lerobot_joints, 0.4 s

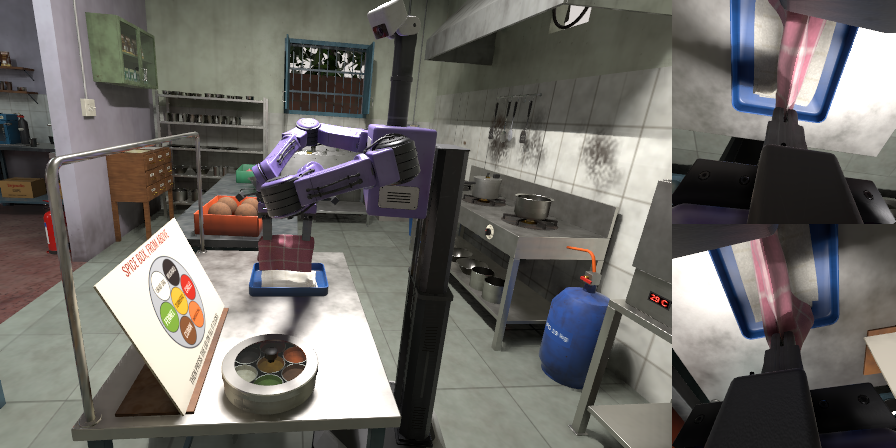R joints 99 15 66 96 -58 -81 -88, 444 -2 175, -3 -1 -100, -14 99 0, 2. L joints 71 19 88 119 -74 -114 145, 316 -20 175, 4 1 -100, 14 -99 -1, 3. Torso joints 842. Base. Camera 188 1157 573, 2 -96 -28, -100 -4 6
{"right_j1.pos": 98.7, "right_j2.pos": 15.3, "right_j3.pos": 65.7, "right_j4.pos": 95.9, "right_j5.pos": -58.4, "right_j6.pos": -80.8, "right_j7.pos": -88.2, "right_grip.pos": 2, "left_j1.pos": 70.8, "left_j2.pos": 18.8, "left_j3.pos": 88.2, "left_j4.pos": 118.7, "left_j5.pos": -74.4, "left_j6.pos": -113.6, "left_j7.pos": 145.3, "left_grip.pos": 3, "t1.pos": 841.6, "forward.pos": 0.0, "left.pos": 0.0, "turn_left.pos": 0.0}

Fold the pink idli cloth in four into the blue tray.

{"right_j1.pos": 99.9, "right_j2.pos": 26.4, "right_j3.pos": 64.0, "right_j4.pos": 102.7, "right_j5.pos": -60.5, "right_j6.pos": -80.8, "right_j7.pos": -93.6, "right_grip.pos": 3, "left_j1.pos": 71.1, "left_j2.pos": 5.5, "left_j3.pos": 88.3, "left_j4.pos": 106.2, "left_j5.pos": -73.8, "left_j6.pos": -113.6, "left_j7.pos": 146.9, "left_grip.pos": 4, "t1.pos": 841.4, "forward.pos": 0.0, "left.pos": 0.0, "turn_left.pos": 0.0}
